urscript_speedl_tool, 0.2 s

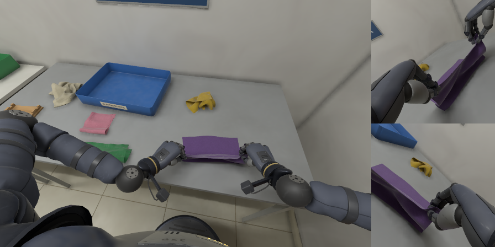R 225 539 255, -4 94 32, -13 -33 94, 0, tips 16 46 121, 20 58 125, 4 55 124, -12 54 122, -27 55 109. L -9 541 256, 42 86 29, -51 49 -71, 0, tips 13 -44 124, 22 -47 124, 4 -49 126, -13 -47 121, -28 -49 109. Base. Head 10 52. Camera 642, 0 79 61, 100 0 0

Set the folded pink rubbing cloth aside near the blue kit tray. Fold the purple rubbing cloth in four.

speedl(in_tool([-0.009, 0.047, -0.018, 0.23, 0.12, 0.04]), a=5) # right
rq_move(255) # right
set_thumb([0.000, 0.000, 0.000]) # right
set_index([0.000, 0.000, 0.000]) # right
set_middle([0.000, 0.000, 0.000]) # right
set_ring([0.000, 0.000, 0.000]) # right
set_little([0.000, 0.000, 0.000]) # right
speedl(in_tool([-0.018, -0.048, -0.019, -0.24, 0.02, -0.11]), a=5) # left
rq_move(255) # left
set_thumb([0.000, 0.000, 0.000]) # left
set_index([0.000, 0.000, 0.000]) # left
set_middle([0.000, 0.000, 0.000]) # left
set_ring([0.000, 0.000, 0.000]) # left
set_little([0.000, 0.000, 0.000]) # left
set_base([0.000, 0.000, 0.00])
set_head([0.00, 0.00])
